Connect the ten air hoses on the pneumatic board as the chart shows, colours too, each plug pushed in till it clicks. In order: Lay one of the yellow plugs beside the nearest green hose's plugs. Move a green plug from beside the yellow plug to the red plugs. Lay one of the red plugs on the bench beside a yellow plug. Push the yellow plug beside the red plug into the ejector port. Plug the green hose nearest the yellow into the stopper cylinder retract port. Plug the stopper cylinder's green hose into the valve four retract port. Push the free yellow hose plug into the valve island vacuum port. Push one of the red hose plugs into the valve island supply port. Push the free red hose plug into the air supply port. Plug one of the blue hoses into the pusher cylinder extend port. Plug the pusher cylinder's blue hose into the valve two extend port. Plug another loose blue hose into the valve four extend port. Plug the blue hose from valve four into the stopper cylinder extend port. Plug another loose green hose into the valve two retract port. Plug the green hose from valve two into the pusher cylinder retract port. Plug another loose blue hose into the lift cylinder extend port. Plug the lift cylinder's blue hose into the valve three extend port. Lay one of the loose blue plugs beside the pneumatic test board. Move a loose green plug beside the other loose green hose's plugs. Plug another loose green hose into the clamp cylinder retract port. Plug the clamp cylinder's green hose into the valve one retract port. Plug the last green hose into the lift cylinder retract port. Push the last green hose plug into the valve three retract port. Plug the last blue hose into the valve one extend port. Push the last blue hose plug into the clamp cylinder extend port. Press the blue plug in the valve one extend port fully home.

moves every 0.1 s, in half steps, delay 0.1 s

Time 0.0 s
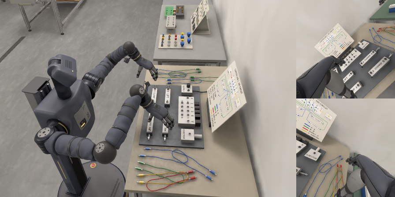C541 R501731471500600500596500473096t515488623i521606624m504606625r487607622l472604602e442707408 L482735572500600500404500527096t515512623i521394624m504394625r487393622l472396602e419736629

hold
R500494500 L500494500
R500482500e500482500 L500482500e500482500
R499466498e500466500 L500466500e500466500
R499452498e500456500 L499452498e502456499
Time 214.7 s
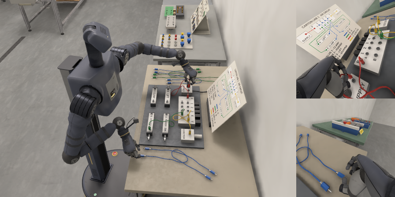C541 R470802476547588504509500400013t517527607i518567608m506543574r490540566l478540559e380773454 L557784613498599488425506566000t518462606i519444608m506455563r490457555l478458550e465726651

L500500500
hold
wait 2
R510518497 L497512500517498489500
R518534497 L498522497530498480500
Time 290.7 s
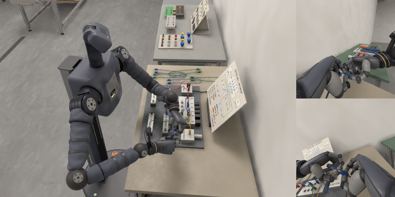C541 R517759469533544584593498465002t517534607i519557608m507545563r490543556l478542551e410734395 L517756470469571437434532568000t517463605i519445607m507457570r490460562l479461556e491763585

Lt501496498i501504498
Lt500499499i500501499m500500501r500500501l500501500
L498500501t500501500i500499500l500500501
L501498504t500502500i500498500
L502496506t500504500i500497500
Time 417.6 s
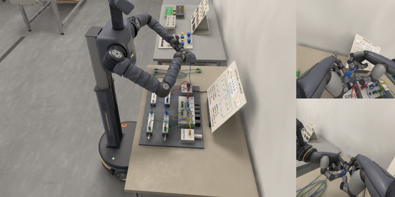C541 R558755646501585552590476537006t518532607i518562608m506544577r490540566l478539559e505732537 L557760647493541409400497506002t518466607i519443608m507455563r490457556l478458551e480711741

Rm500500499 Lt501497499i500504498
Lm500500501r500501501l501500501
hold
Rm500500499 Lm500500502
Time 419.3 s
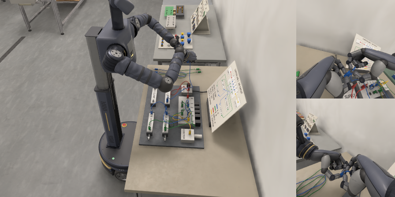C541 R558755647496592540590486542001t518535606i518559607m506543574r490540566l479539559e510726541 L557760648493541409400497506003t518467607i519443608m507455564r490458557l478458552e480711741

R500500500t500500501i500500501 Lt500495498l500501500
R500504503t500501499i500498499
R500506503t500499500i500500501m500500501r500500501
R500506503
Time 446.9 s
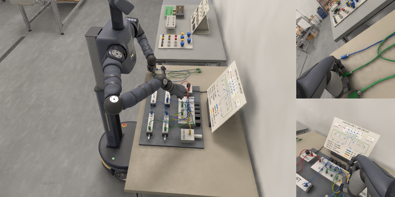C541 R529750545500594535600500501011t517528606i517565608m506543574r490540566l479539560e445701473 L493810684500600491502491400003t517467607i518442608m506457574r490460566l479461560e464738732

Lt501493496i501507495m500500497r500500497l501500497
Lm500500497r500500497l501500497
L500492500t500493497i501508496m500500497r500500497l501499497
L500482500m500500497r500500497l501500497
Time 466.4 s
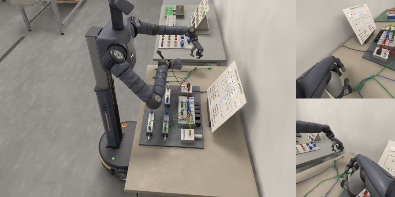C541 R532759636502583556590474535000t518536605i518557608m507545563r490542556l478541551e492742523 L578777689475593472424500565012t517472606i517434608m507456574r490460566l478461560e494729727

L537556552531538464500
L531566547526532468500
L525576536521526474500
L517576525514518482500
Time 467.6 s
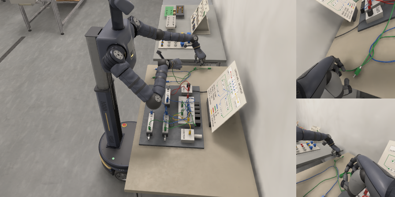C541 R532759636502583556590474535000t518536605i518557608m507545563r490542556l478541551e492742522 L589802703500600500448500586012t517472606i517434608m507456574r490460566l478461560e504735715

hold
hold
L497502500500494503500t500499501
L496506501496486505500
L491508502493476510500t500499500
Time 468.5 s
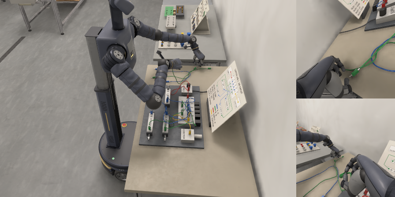C541 R532759636502583556590474535000t518536605i518557608m507545563r490542556l478541551e492742522 L586805703492599493431500572011t517471606i517434608m507456574r490460566l478461560e500737717

L494522502494484505500e494504502
L497520500497492502500e499502498
L497514500
L497506492500500500500
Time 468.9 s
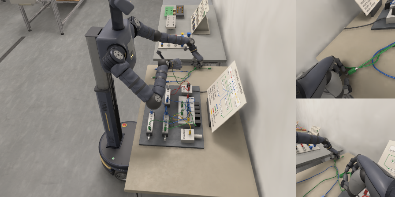C541 R532759636502583556590474535000t518536605i518557608m507545563r490542556l478541551e492742522 L584809703489599487422500562011t517471606i517434608m507456574r490460566l478461560e499738717

L490502487
L488500484
L486500485
hold
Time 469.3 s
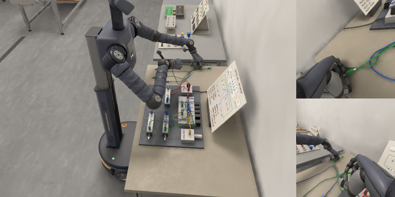C541 R532759636502583556590474535000t518536605i518557608m507545563r490542556l478541551e492742522 L583810701489599487422500562011t517471606i517434608m507456574r490460566l478461560e496739717

L498500497
hold
hold
hold
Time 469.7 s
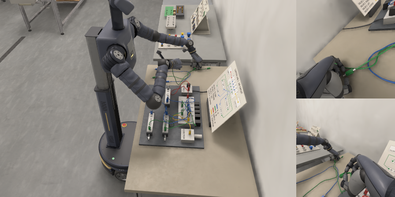C541 R532759636502583556590474535000t518536605i518557608m507545563r490542556l478541551e492742522 L582810700489599487422500562011t517471606i517434608m507456574r490460566l478461560e495739718

L500500497
L500500493
L496500491
L491500492i500501500
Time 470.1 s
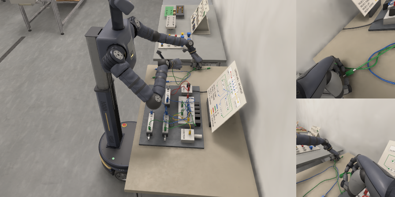C541 R532759636502583556590474535000t518536605i518557608m507545563r490542556l478541551e492742522 L582810699489599487422500562011t517471606i517434608m507456574r490460566l478461560e495739718

L491500492
L491500492
hold
hold
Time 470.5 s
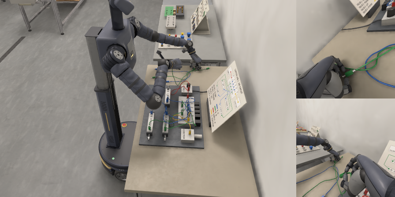C541 R532759636502583556590474535000t518536605i518557608m507545563r490542556l478541551e492742522 L580810697489599487422500562011t517471606i517434608m507456574r490460566l478461560e493740719

Li500500499
hold
R501500502
R507504510
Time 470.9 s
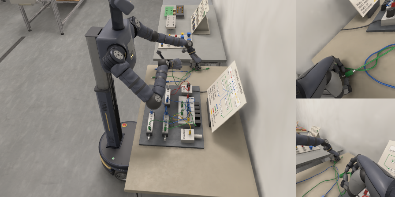C541 R532759636502583556590474535000t518536605i518557608m507545563r490542556l478541551e492742522 L580810697489599487422500562011t517471606i517434607m507456574r490460566l478461560e493740719

R516508521
R523512530
R527514535
R524512532
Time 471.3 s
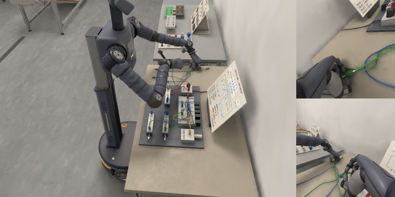C541 R535760639502583556590474535000t518536605i518557608m507545563r490542556l478541551e494742527 L580810697489599487422500562011t517471606i517434607m507456574r490460566l478461560e493740719

R518510524 L499500498
R510506513 L495498496
L492498493
L491500492
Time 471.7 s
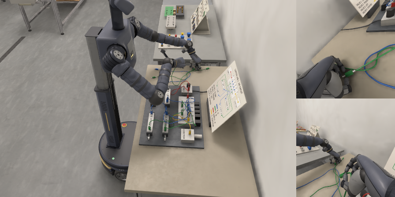C541 R540763646502583556590474535000t518536605i518557608m507545563r490542556l478541551e496743532 L580810697489598487422500562011t517471606i517434607m507456574r490460566l478461560e493740720

L490500493
L494500495i500500501
hold
hold
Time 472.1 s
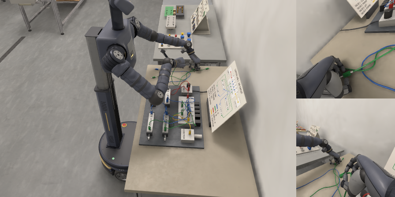C541 R539763646502583556590474535000t518536605i518557608m507545563r490542556l478541551e496743532 L578810695489599487422500562011t517471606i517434607m507456574r490460566l478461560e491740721

hold
L498502497
L495502496t500496500i500504500
Lt500495500i500505500
hold
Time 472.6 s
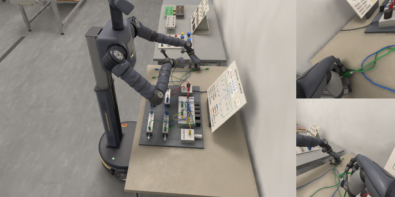C541 R539763646502583556590474535000t518536605i518557608m507545563r490542556l478541551e496743532 L578810695489599487422500562010t517471606i517435608m507456574r490460566l478461560e491740721

Li500505500
Li500505500
Lt500502499i500502499
Lt501497498i501505497m500500499r500500498l501500498
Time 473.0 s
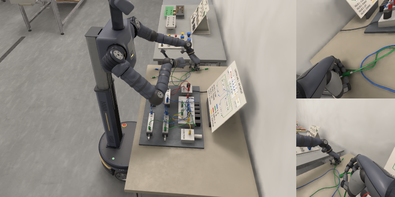C541 R539763645502583556590474535000t518536605i518557608m507545563r490542556l478541551e496743532 L578810695489599487422500562004t517467607i518440608m507456574r490460566l478461560e491740721

Lt501492497i502508496m500500497r500500497
L500498500t501491496i502508496r500500497l501500497
L500492500t501492497m500500497r500500497
L500484500i501508497m500500497r500500497l501500498
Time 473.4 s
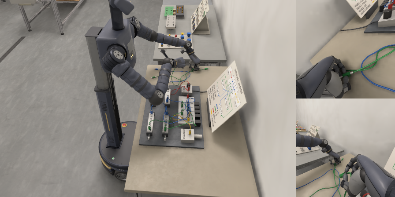C541 R539763646502583556590474535000t518536605i518557608m507545563r490542556l478541551e496743532 L577810695489599487422500562002t518466606i519442607m507456571r490460563l479461557e490740721

L500472500m500500497r500500497l500500498
L500464500t501492496m500500497r500500497l500500498
L500462500
L500466500m500500497r500499497l500499498
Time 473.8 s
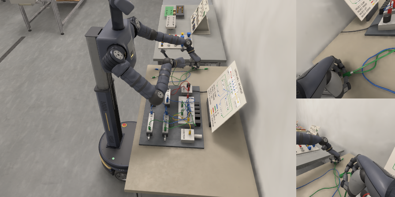C541 R539763646502583556590474535000t518536605i518557608m507545563r490542556l478541551e496743532 L577805695489599487422500562001t518466606i519443608m507456568r490460560l479460555e490738723

L500478500
L502490499m500500497l500499498
L502496499
L500498500m500499498r500499499l500499499
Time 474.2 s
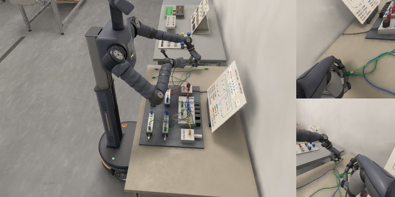C541 R539763646502583556590474535000t518536605i518557608m507545563r490542556l478541551e496743532 L577800695489599487422500562001t518466606i519442608m507456564r490459557l479459552e489736725

hold
hold
R483498491496490501500 L499478498498498501500r499499499l500500499
R461496479488478501500e517462467 L497456492497496502500
R440494468482466499500e526440452 L491434479489492508500
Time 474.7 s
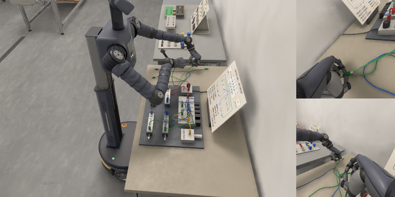C541 R538763645500583555589475538000t518536605i518557608m507545563r490542556l478541551e496742531 L577798695489598486421500562002t518466606i519442608m507455562r490458556l478458551e489735726

R423490458476456495500 L484426462479486516500
R411490452472450493500 L478432444471478522500
R405490451471448492500 L472446433464474525500
R405492451472446489500 L470454430458472524500e477496513
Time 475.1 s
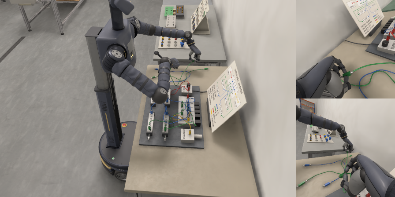C541 R522761636489592539572481566000t518536605i518557608m507545563r490542556l478542551e502728520 L574784686481594472415499553002t518466606i519442608m507455562r490458556l478459551e487731730

R406496453475446487500 L468456431455470524500
R412518457476450485500 L467456430456470521500
R421546462480456487500 L466458428455472520500
R448576474488468491500e492512496 L466458428454472515500
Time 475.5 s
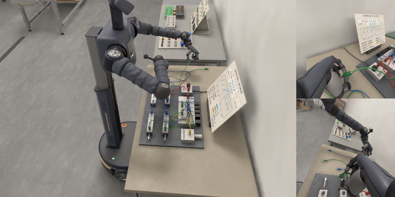C541 R502762625489598516540490591000t518536605i518557608m507545563r490542556l478542551e504716514 L567773670476576439406498534002t518466606i519442608m507455562r490458556l478459551e481731732

R475592487494484495500e486536501 L467460430454472512500
R489580496e484540502 L469464436457474510500
R494556499500498500500 L472470446463476508500
R500528500 L479476459471482505500
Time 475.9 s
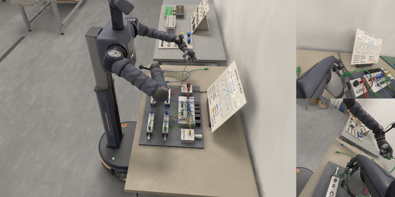C541 R495779621492599508526494596000t518536605i518557608m507545563r490542556l478541551e501722514 L560763654485549414401496515002t518466606i519442608m507455562r490458556l478459551e471734733

L485484471480488503500
R500500500 L493492485
L498498494
hold
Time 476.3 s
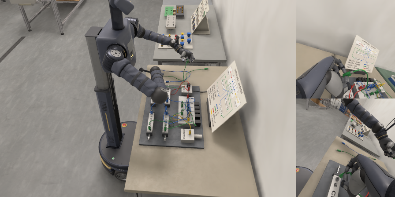C541 R495783621492599509525494597000t518536605i518557608m507545563r490542556l478541551e500723514 L557759647493535407400495506002t518466606i519442608m507455562r490458556l478459551e467736732

hold
hold
hold
hold
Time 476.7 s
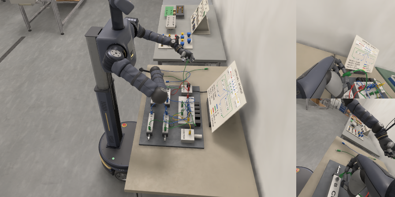C541 R495783621492599509526494596000t518536605i518557608m507545563r490542556l478541551e500724514 L557759647493535407400495506002t518466606i519442608m507455562r490458556l478459551e467736732

R498514501496500485500
R495526504494502472500
R494522502497502480500
R497514500
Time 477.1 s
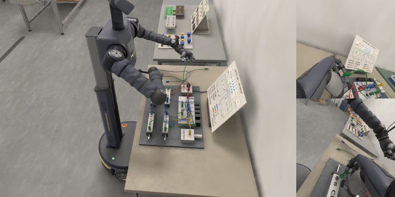C541 R495786621502600506525494597000t518536606i518557608m507545563r490542556l478542551e498728515 L557759647493535407400495506002t518466606i519442608m507455562r490458556l478459551e467736732

R502512499499500498500
R502512499
R500510500
R499512498
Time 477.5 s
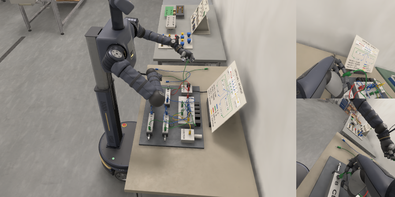C541 R495789621505600506525493596000t518536605i518557608m507545563r490542556l478541551e497731516 L557759647493535407400495506002t518466606i519442608m507455562r490458556l478459551e467736732

R499516498
R499520498
hold
R499518496
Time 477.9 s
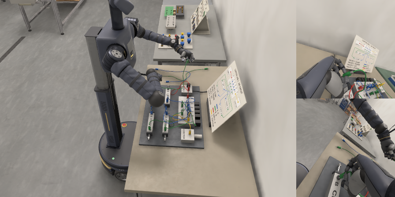C541 R495789622506600506525492596000t517538603i518558608m507545563r490542556l478541551e497731516 L557759647493535407400495506002t518466606i519442608m507455562r490458556l478459551e467736732

hold
hold
hold
R500506493
